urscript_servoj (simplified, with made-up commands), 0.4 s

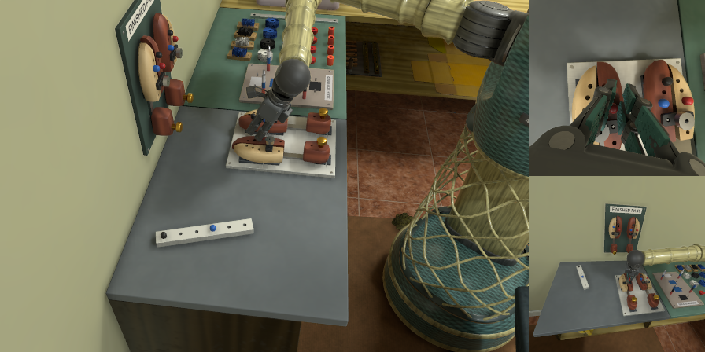R joints 102 89 72 124 -117 -94 110, 553 -598 81, 11 -41 -91, -97 -26 0, 14. Torso joints 589. Base. Camera 1328 98 953, -53 -46 -71, -66 75 2
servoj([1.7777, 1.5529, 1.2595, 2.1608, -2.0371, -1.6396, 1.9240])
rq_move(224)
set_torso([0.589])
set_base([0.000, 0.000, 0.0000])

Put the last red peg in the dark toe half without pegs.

servoj([1.7629, 1.5503, 1.2400, 2.1489, -2.0537, -1.6104, 1.9279])
rq_move(254)
set_base([0.000, 0.000, -0.0002])
